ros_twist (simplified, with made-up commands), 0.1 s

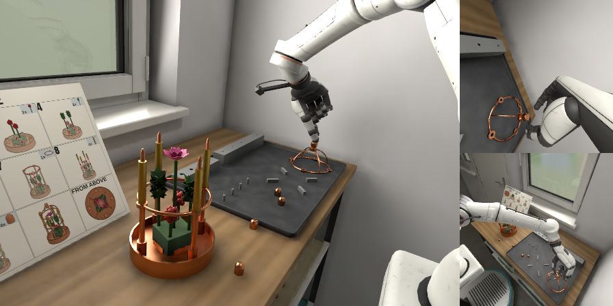R 473 -538 119, -49 -12 -86, 25 -97 0, 27, tips 21 33 177, 21 99 179, 9 62 106, -14 57 94, -30 55 85. Base. Camera 228 486 412, 44 -82 -36, -86 -50 11

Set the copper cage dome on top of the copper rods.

twist: {linear: {x: -0.006, y: 0.006, z: -0.074}, angular: {x: -0.04, y: -0.10, z: 0.00}}
gripper: {position: 0.023}
thumb: {thumb_x: 0.007, thumb_y: 0.043, thumb_z: 0.000}
index: {index_x: 0.003, index_y: -0.043, index_z: 0.000}
middle: {middle_x: 0.000, middle_y: 0.000, middle_z: 0.000}
ring: {ring_x: 0.000, ring_y: 0.000, ring_z: 0.000}
little: {little_x: 0.000, little_y: 0.000, little_z: 0.000}
cmd_vel: {linear: {x: 0.000, y: 0.000}, angular: {z: 0.00}}
